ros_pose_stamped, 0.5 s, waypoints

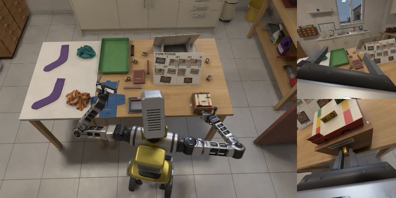R 460 -342 43, 67 33 -67, 21 -94 -25, 17. L 368 364 447, 100 1 -7, -2 -94 -33, 110. Base. Camera -467 -72 1651, 51 10 -85, 19 -98 0
right_pose: {position: {x: 0.4596, y: -0.3416, z: 0.0430}, orientation: {x: -0.912, y: -0.049, z: -0.376, w: 0.159}}
right_gripper: {position: 0.0166}
left_pose: {position: {x: 0.3680, y: 0.3641, z: 0.4475}, orientation: {x: -0.722, y: 0.121, z: -0.672, w: 0.118}}
left_gripper: {position: 0.1100}
base: {forward: 0.0000, left: 0.0000, turn_left: 0.000}

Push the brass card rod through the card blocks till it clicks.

right_pose: {position: {x: 0.4576, y: -0.3420, z: 0.0430}, orientation: {x: -0.913, y: -0.047, z: -0.371, w: 0.163}}
right_gripper: {position: 0.0393}
left_pose: {position: {x: 0.3676, y: 0.3641, z: 0.4475}, orientation: {x: -0.721, y: 0.121, z: -0.672, w: 0.118}}
base: {forward: 0.0002, left: 0.0000, turn_left: 0.000}
